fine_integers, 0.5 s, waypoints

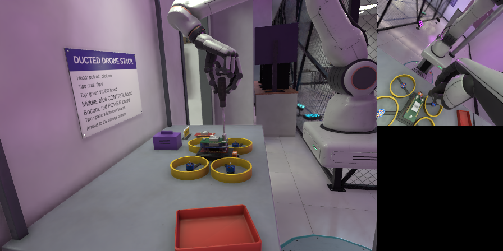R 493 70 1140, 1 3 -100, -100 -1 -1, 24, tips 22 42 177, 34 86 178, 9 88 178, -14 57 91, -30 56 82. Base. Camera 383 887 1215, 28 -93 -25, -96 -27 -8
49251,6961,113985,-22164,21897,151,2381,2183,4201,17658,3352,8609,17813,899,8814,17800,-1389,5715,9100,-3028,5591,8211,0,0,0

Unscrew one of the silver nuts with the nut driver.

49004,7099,113985,-30425,7334,147,881,2314,6012,17183,3252,7709,17513,850,7894,17404,-1376,5809,8341,-2987,5789,7565,-8,6,-1
